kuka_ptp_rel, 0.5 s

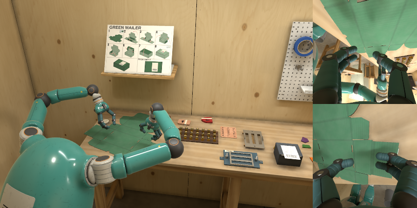R joints 107 71 -61 95 -78 79 -41, 584 -160 895, 13 34 -93, 4 -94 -34, 46, tips 0 -32 129, 12 31 131, -12 31 131. L joints 117 69 -70 98 -55 72 41, 512 66 944, -10 -55 -83, 98 -22 2, 36, tips 0 27 146, 12 -26 147, -12 -26 147. Torso joints 342. Base. Camera -609 -904 1863, 76 44 -47, 49 -87 -2

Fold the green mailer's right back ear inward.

R: PTP_REL {A1 0.10, A2 0.01, A3 0.06, A4 -0.04, A5 0.03, A6 0.10, A7 0.00}
R: GRIP(46.4)
L: PTP_REL {A1 12.59, A2 -9.26, A3 -16.81, A4 -3.31, A5 0.01, A6 -4.16, A7 12.71}
L: GRIP(36.5)
